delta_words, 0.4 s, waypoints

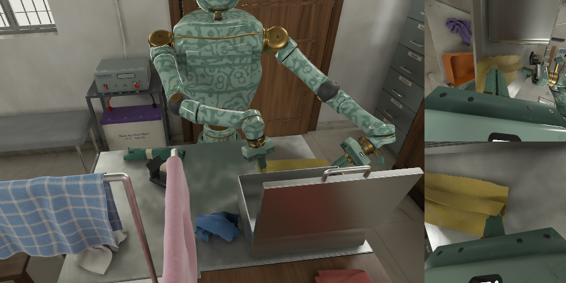R 172 752 831, 25 96 -14, -91 18 -36, 0. L 419 727 802, -78 59 -21, -62 -78 13, 2. Base. Camera 769, -2 59 81, 100 3 0

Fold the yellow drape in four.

R down 2 tipaway 0 open 4 L right 2 down 15 near 13 tipaway 6 ccw 6 tipleft 3 open 1 B500500500
